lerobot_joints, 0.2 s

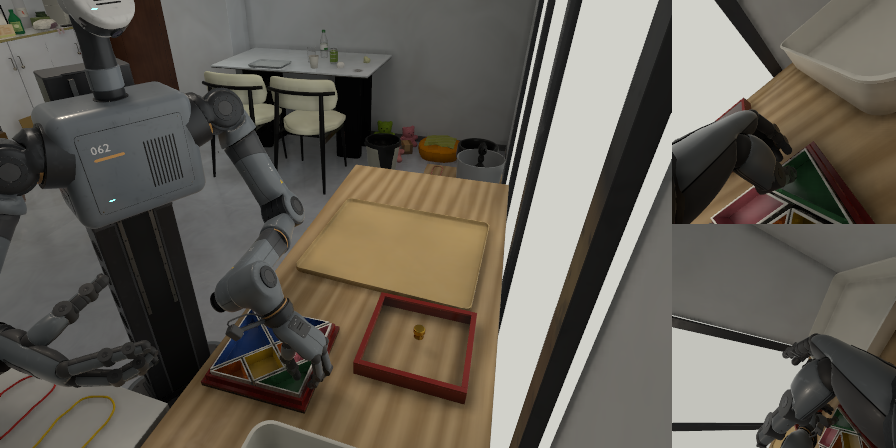R joints 8 35 11 101 -76 59 -125, 551 -195 373, 4 98 17, 92 3 -39, 96, tips 17 -13 122, 29 106 123, 6 107 125, -18 107 121. L joints 26 18 -48 95 -3 -91 81, 567 69 44, -2 -4 -100, -88 -47 3, 17, tips 17 -30 123, 25 -64 124, 6 -63 124, -13 -42 61. Torso joints 669. Base. Camera 1044 -255 766, -64 56 -54, 67 74 -2
{"right_j1.pos": 7.6, "right_j2.pos": 34.8, "right_j3.pos": 10.6, "right_j4.pos": 101.4, "right_j5.pos": -76.0, "right_j6.pos": 59.3, "right_j7.pos": -125.2, "right_grip.pos": 100, "right_thumb_x.pos": 16.8, "right_thumb_y.pos": -12.7, "right_thumb_z.pos": 121.9, "right_index_x.pos": 29.1, "right_index_y.pos": 106.0, "right_index_z.pos": 123.5, "right_middle_x.pos": 5.6, "right_middle_y.pos": 107.0, "right_middle_z.pos": 124.6, "right_ring_x.pos": -18.0, "right_ring_y.pos": 106.8, "right_ring_z.pos": 121.1, "left_j1.pos": 25.9, "left_j2.pos": 18.3, "left_j3.pos": -47.9, "left_j4.pos": 95.3, "left_j5.pos": -3.1, "left_j6.pos": -90.8, "left_j7.pos": 81.4, "left_grip.pos": 18, "left_thumb_x.pos": 16.7, "left_thumb_y.pos": -29.7, "left_thumb_z.pos": 123.4, "left_index_x.pos": 25.1, "left_index_y.pos": -64.0, "left_index_z.pos": 124.3, "left_middle_x.pos": 5.6, "left_middle_y.pos": -63.0, "left_middle_z.pos": 124.2, "left_ring_x.pos": -13.3, "left_ring_y.pos": -41.7, "left_ring_z.pos": 61.4, "t1.pos": 668.5, "forward.pos": 0.0, "left.pos": 0.0, "turn_left.pos": 0.0}

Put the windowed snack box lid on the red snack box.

{"right_j1.pos": 7.6, "right_j2.pos": 34.7, "right_j3.pos": 10.6, "right_j4.pos": 101.4, "right_j5.pos": -76.0, "right_j6.pos": 59.3, "right_j7.pos": -125.2, "right_grip.pos": 100, "right_thumb_x.pos": 16.8, "right_thumb_y.pos": -12.7, "right_thumb_z.pos": 121.9, "right_index_x.pos": 29.1, "right_index_y.pos": 105.9, "right_index_z.pos": 123.5, "right_middle_x.pos": 5.6, "right_middle_y.pos": 107.0, "right_middle_z.pos": 124.6, "right_ring_x.pos": -18.0, "right_ring_y.pos": 106.8, "right_ring_z.pos": 121.1, "left_j1.pos": 26.4, "left_j2.pos": 18.6, "left_j3.pos": -47.6, "left_j4.pos": 96.5, "left_j5.pos": -2.5, "left_j6.pos": -92.1, "left_j7.pos": 81.0, "left_grip.pos": 19, "left_thumb_x.pos": 16.8, "left_thumb_y.pos": -29.1, "left_thumb_z.pos": 123.5, "left_index_x.pos": 25.3, "left_index_y.pos": -64.6, "left_index_z.pos": 124.5, "left_middle_x.pos": 5.6, "left_middle_y.pos": -63.4, "left_middle_z.pos": 124.2, "left_ring_x.pos": -13.4, "left_ring_y.pos": -40.9, "left_ring_z.pos": 65.1, "t1.pos": 669.0, "forward.pos": 0.0, "left.pos": 0.0, "turn_left.pos": 0.0}
